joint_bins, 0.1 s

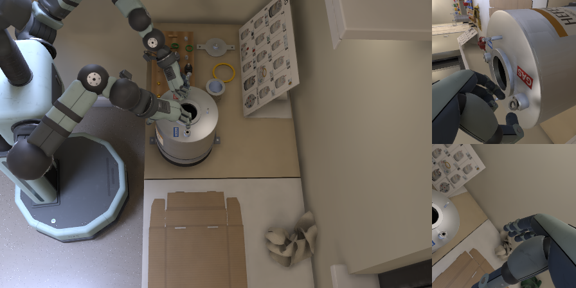R joints 170 30 52 90 76 -36 -38, 453 -216 1227, 0 0 -100, 100 0 0, 81, tips 13 -10 103, 18 89 104, 3 90 105, -11 90 102. L joints 129 29 60 108 24 -3 -113, 539 -1 1009, 67 -4 -74, 11 99 5, 14, tips 14 -21 90, 14 -59 92, 5 -36 62, -8 -34 55. Torso joints 654. Base. Camera 412 -730 2264, 14 38 -91, 99 -14 9

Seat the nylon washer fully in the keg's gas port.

128 128 128 128 128 128 128 255 128 128 128 128 128 128 128 128 128 128 128 128 127 127 127 129 128 131 129 46 128 128 128 128 128 128 128 128 128 128 128 128 128 128 128 128
